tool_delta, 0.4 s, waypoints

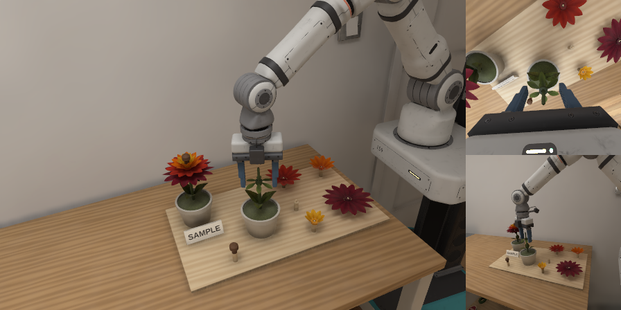R 23 485 654, 0 100 0, 100 0 -8, 64. Camera 1449, -4 53 85, 100 8 0

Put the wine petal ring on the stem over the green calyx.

R499500445
